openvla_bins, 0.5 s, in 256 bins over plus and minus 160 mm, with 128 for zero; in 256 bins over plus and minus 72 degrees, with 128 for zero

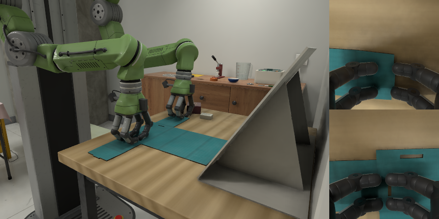R -91 94 638, 0 96 28, 58 -23 78, 4, tips 18 -11 127, 18 9 127, -18 9 127, -18 -9 127. L 59 32 847, -8 98 18, 57 -11 81, 17, tips 18 17 131, 18 -16 131, -18 -16 131, -18 17 131. Base. Camera 262, 1 -96 -27

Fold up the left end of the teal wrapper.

128 128 128 128 128 128 26 128 127 128 128 129 128 128 129 128 128 127 128 128 117 123 127 128 128 30 128 127 128 128 128 128 128 128 128 128 127 128 128 128 128
